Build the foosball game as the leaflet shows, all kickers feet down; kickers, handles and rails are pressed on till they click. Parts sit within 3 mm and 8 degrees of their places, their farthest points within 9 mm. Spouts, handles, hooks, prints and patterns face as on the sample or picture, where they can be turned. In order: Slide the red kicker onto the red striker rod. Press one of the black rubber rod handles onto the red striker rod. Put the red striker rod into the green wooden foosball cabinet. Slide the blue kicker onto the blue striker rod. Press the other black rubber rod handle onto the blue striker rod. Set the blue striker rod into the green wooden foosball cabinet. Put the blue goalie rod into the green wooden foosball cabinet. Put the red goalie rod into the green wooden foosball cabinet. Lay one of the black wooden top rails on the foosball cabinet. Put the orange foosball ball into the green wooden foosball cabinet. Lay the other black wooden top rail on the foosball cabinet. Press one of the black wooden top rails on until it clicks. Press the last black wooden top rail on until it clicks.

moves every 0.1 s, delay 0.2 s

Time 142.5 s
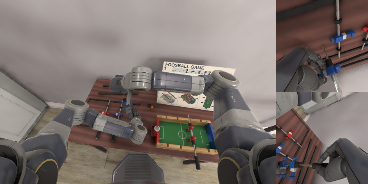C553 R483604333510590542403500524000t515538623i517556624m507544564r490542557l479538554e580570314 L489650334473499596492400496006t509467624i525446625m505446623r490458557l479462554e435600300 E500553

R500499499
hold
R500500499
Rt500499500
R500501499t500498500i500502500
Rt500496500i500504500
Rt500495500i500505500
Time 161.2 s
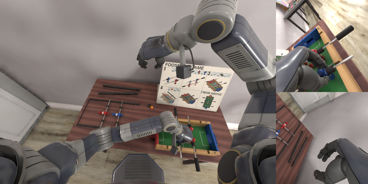C553 R516563333510590542403500524028t515525625i523568625m506568625r490540566l479539559e603553303 L564655285500600500400500510014t515469625i524440626m506440625r490459557l479459552e464620278 E500553

L500499502
L500500501r499498499
L499500500
hold
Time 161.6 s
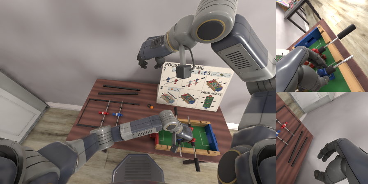C553 R516563333510590542403500524028t515525625i523568625m506569625r490540566l479539559e603553303 L564654287500600500400500510014t515469624i524440626m506440625r490458556l478458551e464620278 E500553

L499499499
hold
Lt501491497i499505498m500504498
Lt500497499i500502499m500501499
Lt500501500i500499500m500499500
Lt500502500i500498500m500498500
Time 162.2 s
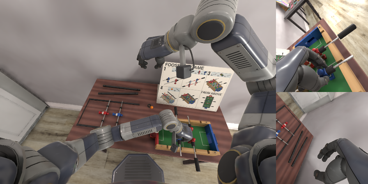C553 R516563333510590542403500524028t515525625i523568625m506568625r490540566l479539559e603553303 L564654287500600500400500510015t515470624i524440626m507440625r490457555l478458551e464620279 E500553

Lt500503500i500496500m500497500
Lt500504500i500496500m500495500
Lt500504500i500493500m500494500r500502504l500502504
Lt500502500l500501503
Lr500502507l501502506
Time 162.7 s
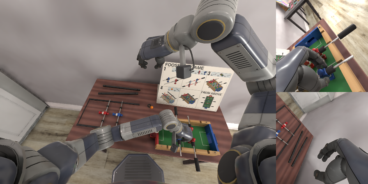C553 R516563333510590542403500524028t515525625i523568625m506568625r490540566l479539559e603553303 L564654287500600500400500510022t514473624i524436626m507436625r490457555l478458551e464620279 E500553

Li500499500r500500504l501501503
Lr500500503l500500503
L499499499r500500502l500500502
L499497499r500500502
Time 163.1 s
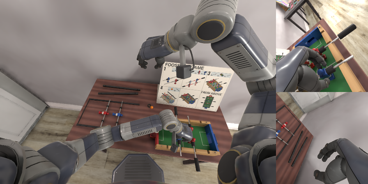C553 R516563333510590542403500524028t515525625i523568625m506568625r490540566l479539559e603553303 L564654287500600500400500510029t514475624i524431626m507432625r490459562l478460556e464620279 E500553

L499495499r500500502
L499494499r500500502l501500501
L499496499
Lr500501501
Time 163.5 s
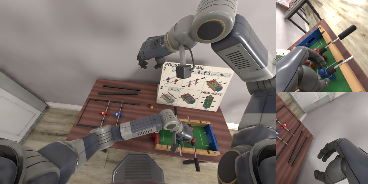C553 R516563333510590542403500524028t515525625i523568625m506568625r490540566l479539559e603553303 L564653287500600500400500510029t514475624i524431626m507432625r490459565l478460558e464619279 E500553

L499499499l500501501
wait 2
L499497499
L499494499
L499489500
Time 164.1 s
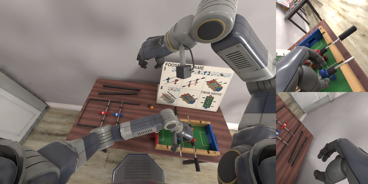C553 R516563333510590542403500524028t515525625i523568625m506569625r490540566l479539559e603553303 L564652287500600500400500510029t514475624i524431626m507432625r490460566l478461560e464619279 E500553

L498485500
L492481501501499500500
L485480504501498500500
L475482508500496500500
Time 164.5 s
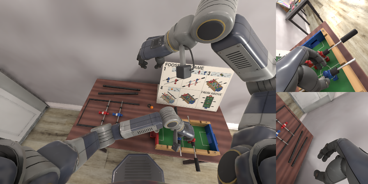C553 R516563333510590542403500524028t515525625i523568625m506569625r490540566l479539559e603553303 L563647287500600500400500510029t514475624i524431626m507432625r490460566l478461560e465618280 E500553

L465485512500494500500
L458488514501493500500
L454490516501492500500
L452491517501491500500
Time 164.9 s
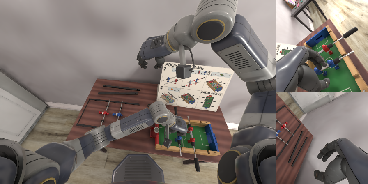C553 R516563333510590542403500524028t515525625i523568625m506569625r490540566l479539559e603553303 L551640292501600501400501502029t514475624i524431626m507432625r490460566l478461560e459621278 E500553

R498500498 L452491518501490499500
R496504498500502501500 L452490519501488499500
R493510499499504502500 L452490519501488499500
R489518499498508503500 L452491519501487499500
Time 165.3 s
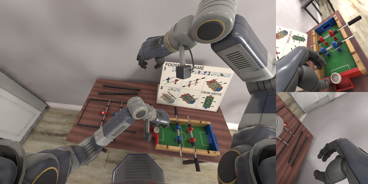C553 R516563333510590542403499524028t515525625i523568625m506568625r490540566l479539559e603554303 L530636300502600503401502488029t514475624i524431626m507432625r490460566l478461560e449626266 E500553

R486526499497511504500 L452491519500486499500
R482533498496513505500e491510506 L452490519500486499500
R479537498496516506500 L452490519501486498500
R478539498496517507500 L452491518502485498500
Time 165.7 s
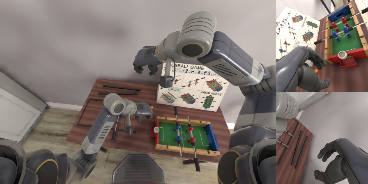C553 R511572333510592537407495537028t515525625i523568625m506569625r490540566l479539559e601557304 L509631308504600504406505467029t514475624i524431626m507432625r490460566l478461560e446629254 E500553

R478539498496516507500 L452491518502485498500
R478539498496516506500 L452491517502485498500
R479539498496517506500e477521509 L452491517502484498500
R479539498496517507500e477523506 L452492516502484497500
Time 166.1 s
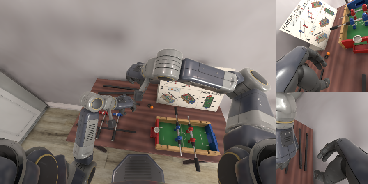C553 R502590332509596528420490559028t515525625i523568625m506569625r490540566l479539559e594564308 L488627317507599508416510447029t514475624i524431626m507432625r490460566l478461560e447630247 E500553

R479539498495516507500e476525504 L452492515503484497500
R479539498495516507500e475527502 L452493514504483497500
R480539499496517507500e475528500 L451494514504483497500
R480539498496517506500e475527498 L451495512504484497500
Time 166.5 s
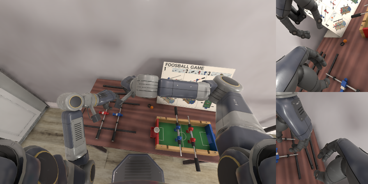C553 R492608332506598518439489578028t515525625i523569625m506569625r490540566l479539559e584574311 L467624324509599514432516429029t514475624i524431626m507432625r490460566l478461560e448630246 E500553

R479539498496516506500e474526496 L451496511505484496500
R479539498496516507500e475526493 L450497509507485496500
R480539498496516507500e476526491 L451498506507485496500
R480539498496516507500e475524490 L456499504507487496500
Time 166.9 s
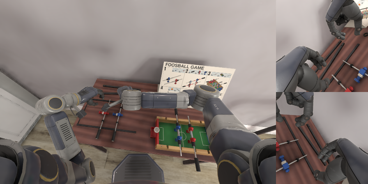C553 R483626331500599511462490592028t515525625i523569625m506569625r490540566l479539559e572586310 L445621330511597523453526416029t514475624i524431626m507432625r490460566l478461560e447630246 E500553

R481539498496517507500e475522489 L463501503507489496500
R481539498496517507500e475520488 L473501501505492498500
R481538498496516506500e475518488 L484500499503496499500
R483534498496514506500e477514489 L493499499502498499500
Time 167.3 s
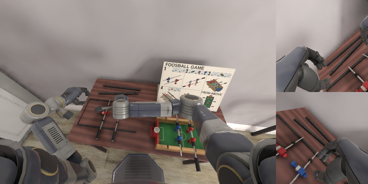C553 R473644330492600505487494599028t515525625i523569625m506569625r490540566l479539559e562597306 L426622332511593535471537412029t514475624i524431626m507432625r490460566l478461560e448630245 E500553

R486528498497512505500
R490520499498509504500
R494513499499505503500
R498506499500502501500
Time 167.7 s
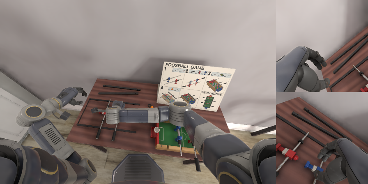C553 R466658329485599502508500600028t515525625i523569625m506569625r490540566l479539559e551603301 L423621332511592537474539412029t514475624i524431626m507432625r490460566l478461560e449630245 E500553

hold
hold
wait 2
L502500499
R502498500 L503500499
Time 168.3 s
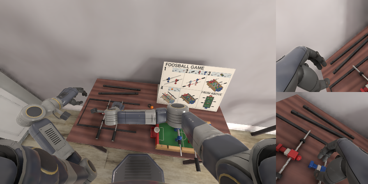C553 R464661330483599502511500599028t515525625i523569625m506569625r490540566l479539559e549605300 L423621332511592537474539412029t514475624i524431626m507432625r490460566l478461560e449630245 E500553

hold
R502499499
hold
hold
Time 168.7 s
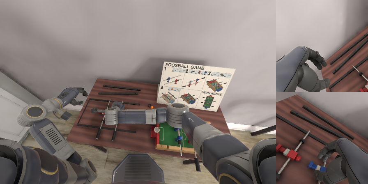C553 R465660330483599502511500599028t515525625i523569625m506569625r490540566l479539559e549604300 L424622332511592537474539412029t514475624i524431626m507432625r490460566l478461560e449630245 E500553

R501504499500500501500
R502510500
R503515500
R502516499
R501513499500501500500
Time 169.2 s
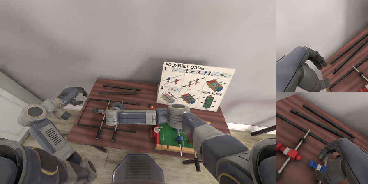C553 R465663330483598502511500599028t515525625i523569625m506569625r490540566l479539559e550605299 L424622332511592537474539412029t514475624i524431626m507432625r490460566l478461560e449630245 E500553

R501509499 L501499499
R501504499
Rm500502501
hold
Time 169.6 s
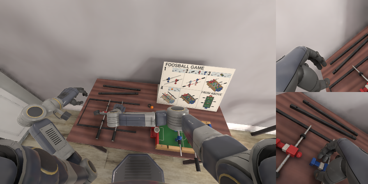C553 R465668330483598502512500599028t515525625i523569625m506567624r490540566l479539559e549607297 L424622332511592537474539412029t514475624i524431626m507432625r490460566l478461560e449630245 E500553

Rm500502502
Rt500505500i500496500m500499502
Rt500506500i500495500m500498501
R501502498i500495500m500497501e501498502
Rt500505500i500495500m500496501
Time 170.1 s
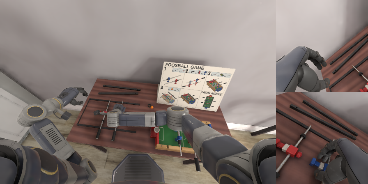C553 R465668330483598502512500599025t515527625i523567626m506567624r490540566l479539559e549607297 L424622333511592537474539412029t514475624i524431626m507432625r490460566l478461560e449630245 E500553

Rt500505500i500495500
Rt500505500i500494500m500496501
Rt500503500i500494500m500495501
Rt500507498i500497499m500497499
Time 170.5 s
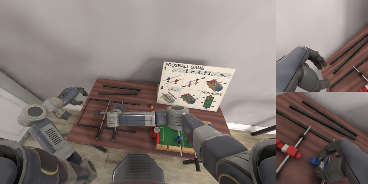C553 R465668331483598503512499599015t515533625i524561626m507565625r490540566l479539559e549606298 L424622333511592537474539412029t514475624i524431626m507432625r490460566l478461560e449630245 E500553

Rt502521492i498491496m499492496r500501498l500500498
Rt504533484i497486493m499487493r500500497l501500497
R501502497t504535482i497483492m499484493
Ri497482492r500500497l501501497
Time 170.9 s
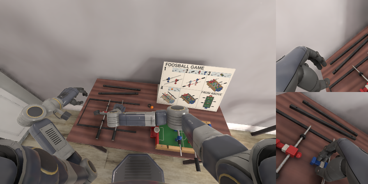C553 R465668330483598502512500599011t515535624i524559625m507564624r490540565l478539559e549606298 L424622333511592537474539412029t514475624i524431626m507432625r490460566l478461560e449630245 E500553

Rt504532484i497481492r500500497
Rl500500498
Rm498484493r500500497l500500498
Rl501498499
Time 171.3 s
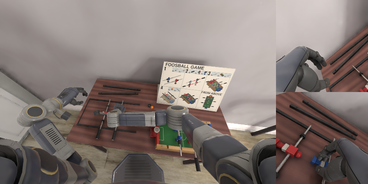C553 R465668330483598502512500599010t515536624i524559625m508563624r490540561l479540555e549606298 L424622332511592537474539412029t514475624i524431626m507432625r490460566l478461560e449630245 E500553

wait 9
R501499498
R501496498
R501489499
R501483499
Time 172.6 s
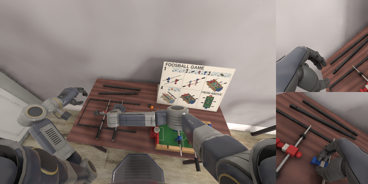C553 R465668330483598502512500599010t515536624i525559625m507563624r490540559l479538554e549606298 L424622332511592537474539412029t514475624i524431626m507432625r490460566l478461560e449630245 E500553

R501483499
R501486499
R500491499 L501499499
hold
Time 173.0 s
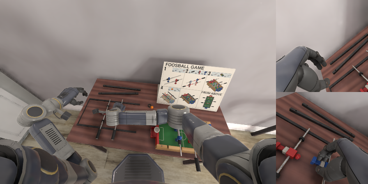C553 R466662330483598502512500599010t515536624i525559625m507563624r490540559l479538554e550606299 L424622332511592537474539412029t514475624i524431626m507432625r490460566l478461560e449630245 E500553

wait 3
R501500499
hold
R501500499
hold
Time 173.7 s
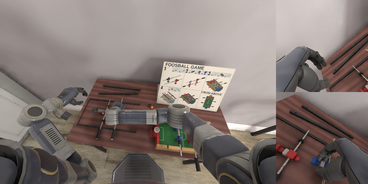C553 R465660330483598502512500599010t515536624i525559625m507563624r490540559l479538554e550605299 L424621332511592537474539412029t514475624i524431626m507432625r490460566l478461560e449630245 E500553

hold
R503495498502498500500
R506490497504496499500e508497504
R510484496506494498500e512496505
R513479494508492498500e517496504
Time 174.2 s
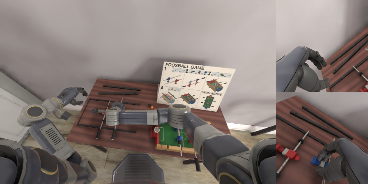C553 R466659329483598503510498600010t515536624i525559625m507563624r490540559l479538554e551605299 L424622332511592537474539412029t514475624i524431626m507432625r490460566l478461560e449630245 E500553

R516475493510489497500e522494505
R519473492511487496500e525492506
R520474492511487496500e526490506
R520476492510486496500e527488506
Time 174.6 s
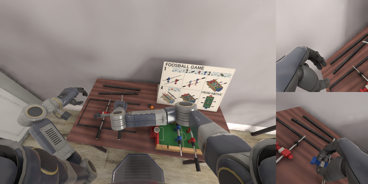C553 R472650328486598514495485599010t515536624i525559625m507563624r490540559l479538554e558603301 L424622332511592537474539412029t514475624i524431626m507432625r490460566l478461560e449630245 E500553

R520477493510485495500e527484507
R520479492510485495500
R520482492509486495500
R521483492509485495500
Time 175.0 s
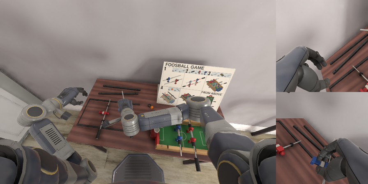C553 R481639325487595527473470591010t515536624i525559625m507563624r490540559l479538554e570598304 L424622332511592537474539412029t514475624i524431626m507432625r490460566l478461560e449630245 E500553

R522484493509485494500e531474504
R522486493508485494500e530471502
R522487492508485495500e531469499
R522488492508485495500
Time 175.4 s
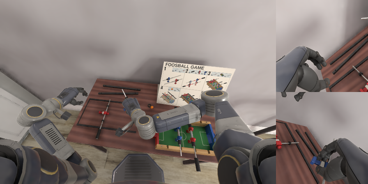C553 R490632323488592538450461578010t515536624i525559625m507563624r490540559l479538554e583588306 L424621332511592537474539412029t514475624i524431626m507432625r490460566l478461560e449630245 E500553

R522490492507484494500
R523491493507484494500
R524491493507485494500
R524492492507484494500
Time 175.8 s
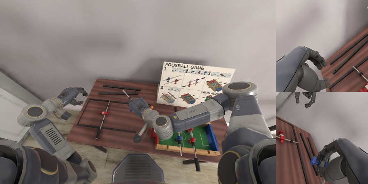C553 R499627320485588545430458558010t515536624i525559625m507563624r490540559l479538554e597575304 L424622332511592537474539412029t514475624i524431626m507432625r490460566l478461560e449630245 E500553

R524494492506484494500e527462479
R524495492506484494500e527466474
R524495492506484494500e527471468
R525496492506484494500e527479461
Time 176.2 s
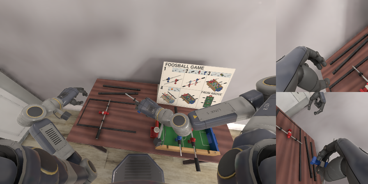C553 R510624317481584550415460535010t515536624i525559625m507563624r490540559l479538554e611559296 L424621332511592537474539412029t514475624i524431626m507432625r490460566l478461560e448630245 E500553

R525497492505484495500e527488454
R524498492505484495500
R525500492505484494500
R525500493505484494500
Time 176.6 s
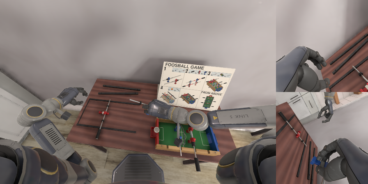C553 R521622314475581553407466509010t515536624i525559625m507563624r490540559l479538554e623549279 L424621333511592537474539412029t514475624i524431626m507432625r490460566l478461560e448630245 E500553

R525501493504484494500
R525502492504484494500
R526502492504484494500
R527502492503483494500
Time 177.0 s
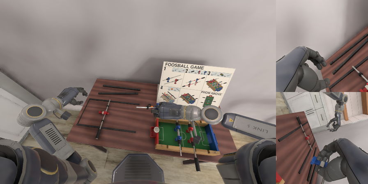C553 R532622312470580553405475484010t515536624i525559625m507563624r490540559l479538554e631561252 L424621333511592537474539412029t514475624i524431626m507432625r490460566l478461560e448630245 E500553

R527503492503483494500e498505486
R527504492503483494500e499502492
R527505491502482494500
R528505491502482494500
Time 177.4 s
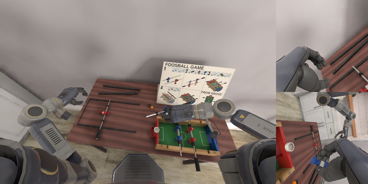C553 R544624309464579549410485459010t515536624i525559625m507563624r490540559l479538554e631567239 L424622333511592537474539412029t514475624i524431626m507432625r490460566l478461560e448630245 E500553

R528506492502483494500
R529507492501483493500
R529507492501483493500
R530508492500483493500
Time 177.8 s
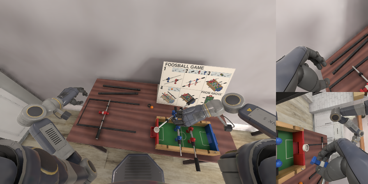C553 R557626305459581542423494436010t515536624i525559625m507563624r490540559l479538554e631565239 L424621333511592537474539412029t514475624i524431626m507432625r490460566l478461560e448630245 E500553

R530509491500483493500
R531510491499483493500
R532510491499483492500
R532511491499483492500
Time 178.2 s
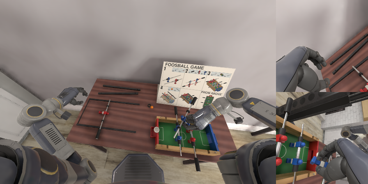C553 R570630301458585531442501418010t515536624i525559625m507563624r490540559l479538554e632561243 L424621333511592537474539412029t514475624i524431626m507432625r490460566l478461560e448630245 E500553

R532512490497484492500
R533513490496484491500
R535514490496485490500
R533513490496487491500
